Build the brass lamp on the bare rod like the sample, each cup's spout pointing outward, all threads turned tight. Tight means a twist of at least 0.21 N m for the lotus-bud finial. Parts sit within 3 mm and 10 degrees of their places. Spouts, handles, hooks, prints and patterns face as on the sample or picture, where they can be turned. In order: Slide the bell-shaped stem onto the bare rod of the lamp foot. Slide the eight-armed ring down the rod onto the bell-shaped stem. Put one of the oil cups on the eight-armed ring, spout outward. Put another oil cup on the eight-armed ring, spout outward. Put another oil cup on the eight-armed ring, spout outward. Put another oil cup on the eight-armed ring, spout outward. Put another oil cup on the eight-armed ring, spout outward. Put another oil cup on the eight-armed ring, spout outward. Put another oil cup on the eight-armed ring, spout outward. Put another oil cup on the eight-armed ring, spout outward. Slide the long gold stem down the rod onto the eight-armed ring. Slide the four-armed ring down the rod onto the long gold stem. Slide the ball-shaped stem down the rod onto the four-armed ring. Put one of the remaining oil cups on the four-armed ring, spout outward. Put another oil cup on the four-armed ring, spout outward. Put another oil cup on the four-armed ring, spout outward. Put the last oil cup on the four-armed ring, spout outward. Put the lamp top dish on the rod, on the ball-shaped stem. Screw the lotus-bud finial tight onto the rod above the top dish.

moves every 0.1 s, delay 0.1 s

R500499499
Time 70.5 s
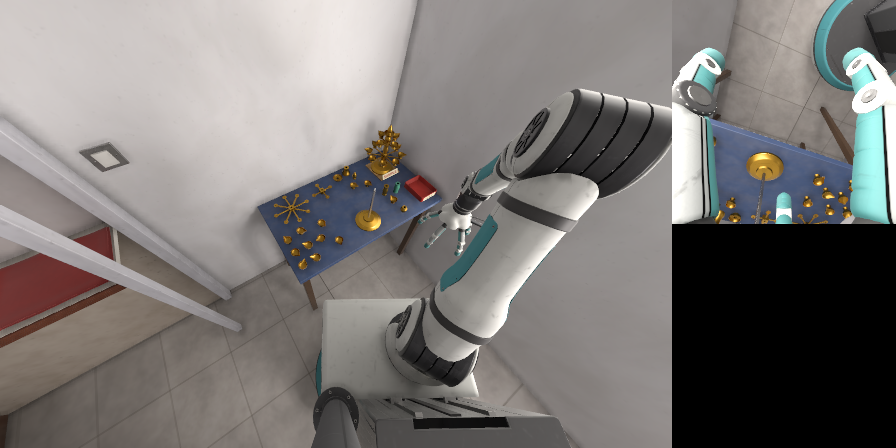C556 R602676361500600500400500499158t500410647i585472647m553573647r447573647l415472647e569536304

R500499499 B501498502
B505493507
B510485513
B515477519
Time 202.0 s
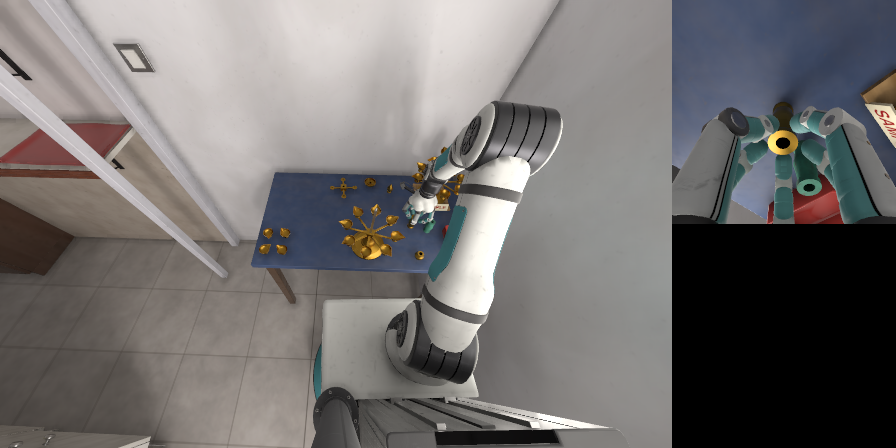C556 R584688387500600500599500486030t500480647i521493647m515520647r486519647l478493647e564548323

Rt500499499i494502499m497496500r501499499l506502499
Ri499500499m497496500l501500499
Rm497496500
Rt500505498i489504495m496494496r506492496l510503496
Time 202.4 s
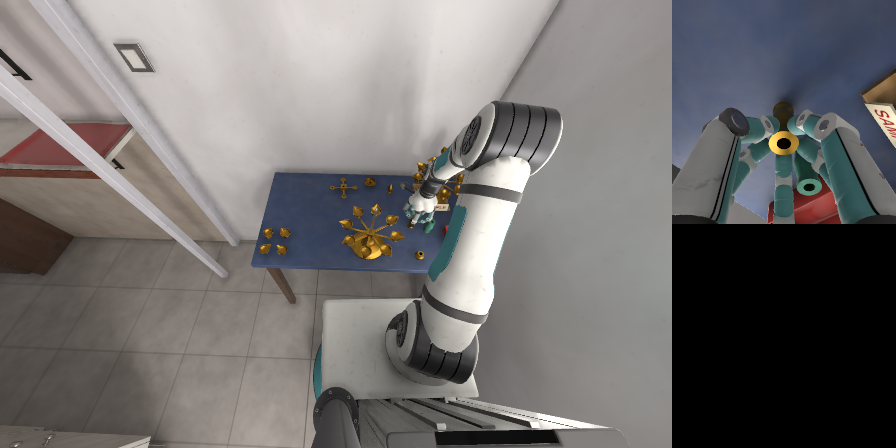C556 R584688387500600500599500486026t500479647i519493648m512516647r486518647l480493647e564548323

Rt500515492i476508486m488484487r514481488l523508487
R500498499t500523486i467512476m482475478r520473479l533511477
R500491499t500524485i465512473m481473476r521472476l535512474
R500483499t500523485
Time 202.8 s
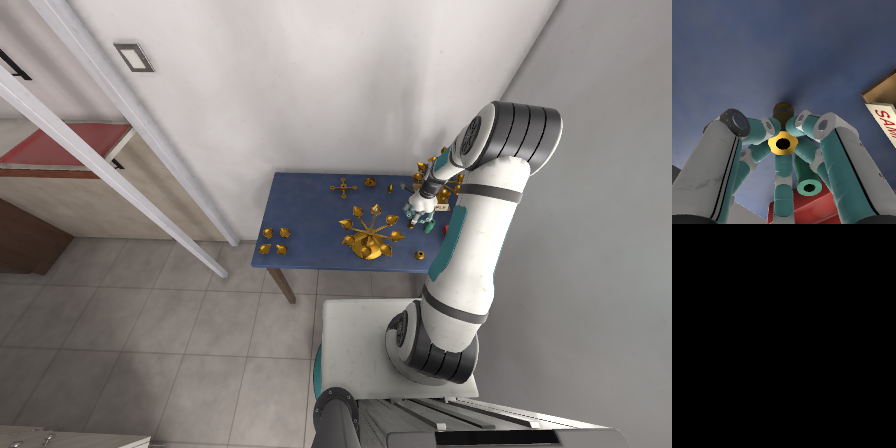C556 R584688387500600500599500486022t500482646i517494647m510515646r488516646l481494647e564548322

R499473499l534510474
R497464498i466513473r521472476
R493455496
R489450494
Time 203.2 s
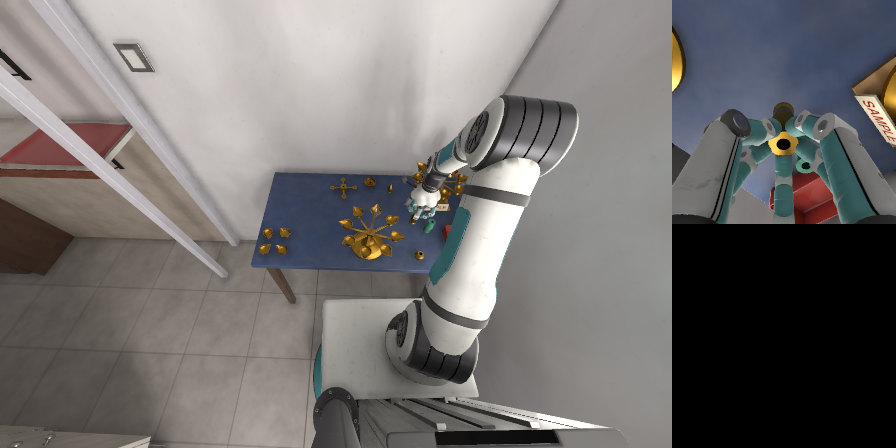C556 R582675386500600500599500486021t500482645i517494647m511515646r488516646l482495647e561540314

R484449492
R479451489
R475454488
R472456486
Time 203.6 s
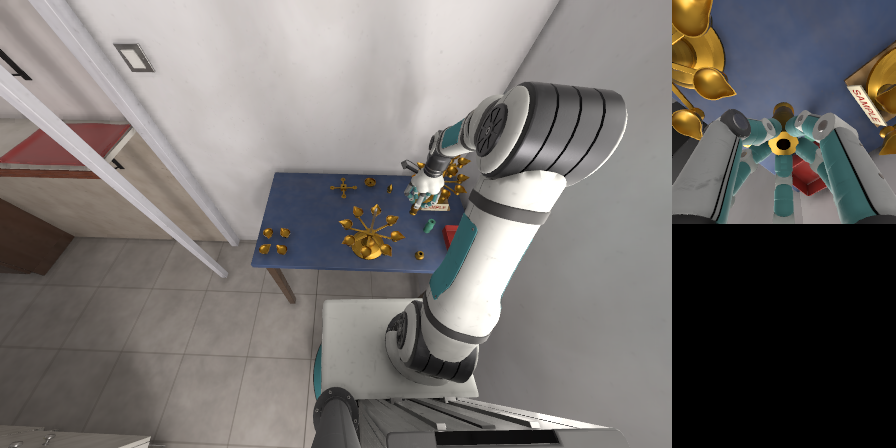C556 R575653383501600501599499486021t500482645i517494647m511515646r488516646l482495647e554531300

R468459485
R466462483
R464464482500500499500t500522486i466514473m481474477r521472475l535509474
R462466481
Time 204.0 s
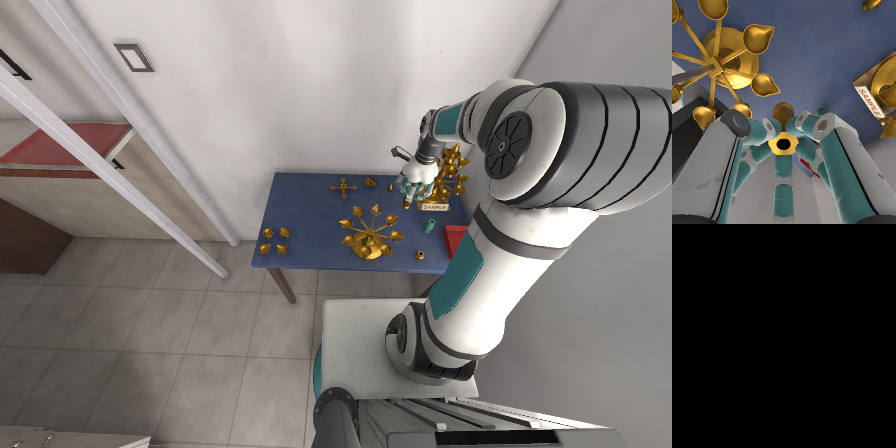C556 R560636376501600501599499486021t500482645i517494647m511515646r488516646l482495647e548525284

R461468481
R462470481499499501500
R464471483
R468474484
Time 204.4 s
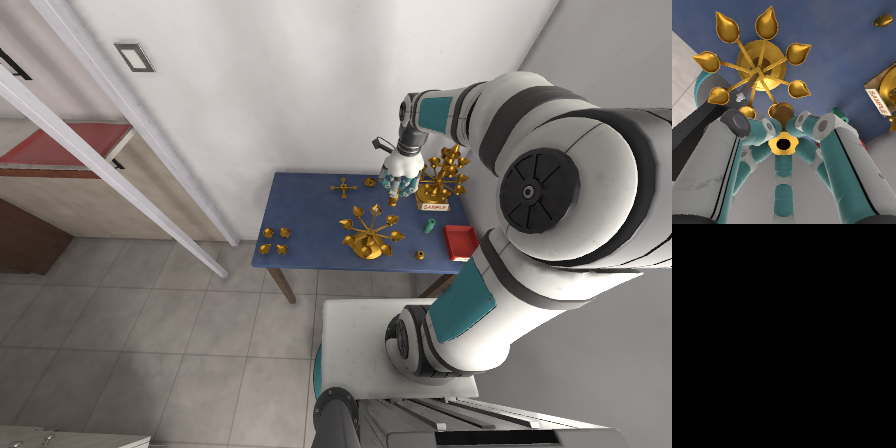C556 R543623368502600500599498487021t500482645i517494647m510515646r488516646l482494647e546523272

R476481488
R485487492
R494493497
R499497499500500500500
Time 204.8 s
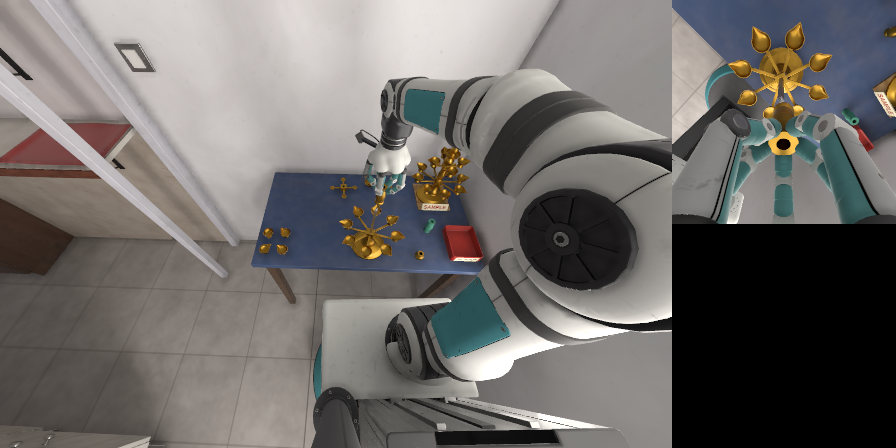C556 R533616364502600500599498487021t500482645i517494647m510515646r488516646l482494647e546523267

hold
hold
R502506500500500501500
R503514500
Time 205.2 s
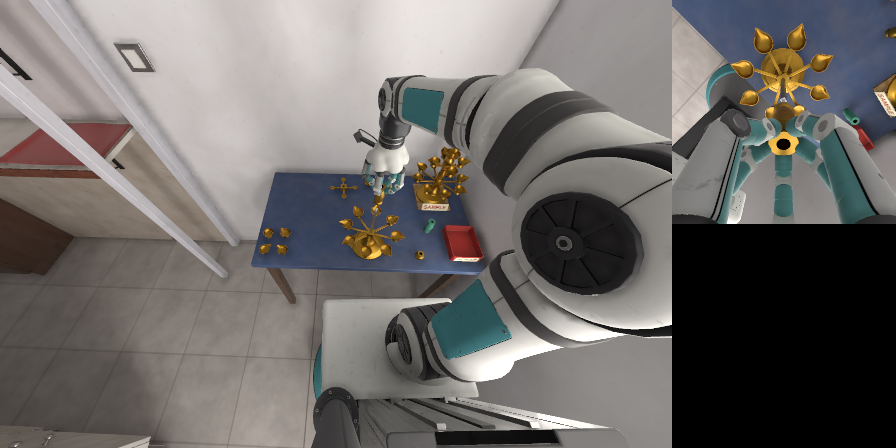C556 R533616364502600500599498487021t500482645i517494647m510515646r488516646l482494647e546523268

R503518500500500501500
R502519499
R501517499500500501500
R501517499i466514473m482475478r522472475l535509473
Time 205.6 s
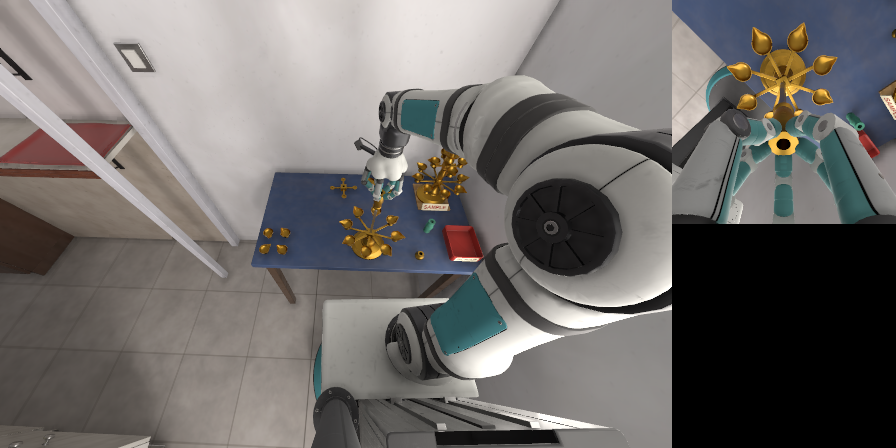C556 R534625364501600500599499487021t500482645i517494647m510515646r488516646l482494647e545523271

R501522499
R501528499
R501535499
R501539499
